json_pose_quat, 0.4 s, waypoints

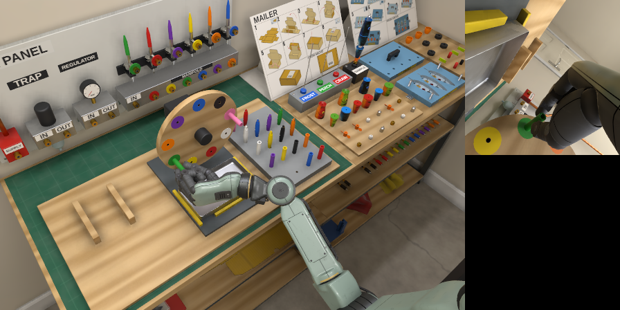R 356 -621 936, 34 -94 -2, 94 34 -9, 0, tips 19 43 148, 23 70 150, 8 54 76, -13 52 67. Base. Camera 517 27 1732, -28 -61 -74, -92 39 3
{"arm": {"position": [0.356, -0.621, 0.936], "rotation": [0.554, 0.383, 0.601, -0.430], "gripper": 0.000, "thumb": [0.019, 0.043, 0.148], "index": [0.023, 0.070, 0.150], "middle": [0.008, 0.054, 0.076], "ring": [-0.013, 0.052, 0.067]}, "base": [0.000, 0.000, 0.000]}

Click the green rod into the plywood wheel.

{"arm": {"position": [0.322, -0.592, 0.942], "rotation": [0.532, 0.461, 0.582, -0.407], "gripper": 0.003, "thumb": [0.019, 0.040, 0.148], "index": [0.023, 0.072, 0.150]}}
